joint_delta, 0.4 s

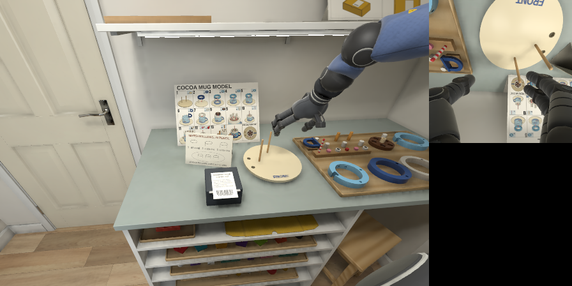R joints 11 127 -13 131 -47 2 60, 589 -585 167, 48 -11 -87, 28 96 4, 100, tips 0 -62 176, 15 60 178, -15 60 178. Torso joints 589. Base. Head -24 33. Camera 133 -45 524, 76 -34 -55, -41 -91 0

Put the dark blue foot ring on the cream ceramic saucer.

R492443519457576614208501t500500500i500501500m500501500 B500500500
